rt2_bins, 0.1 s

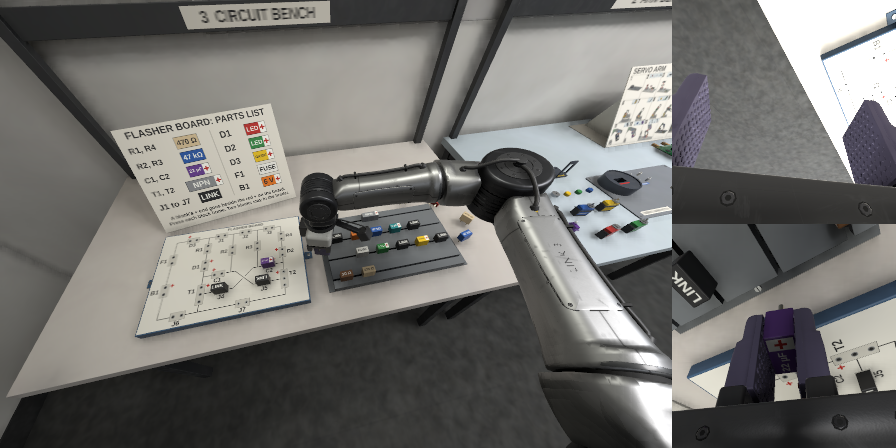R 520 -132 72, 0 0 -100, -86 51 0, 17. L 526 452 264, 0 0 -100, 64 -77 0, 94. Base. Head -25 52. Camera 228 -32 555, 56 -26 -79, -42 -91 0

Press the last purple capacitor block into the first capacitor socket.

0 132 141 128 128 128 89 255 128 128 128 128 128 128 0 128 128 128 128 128
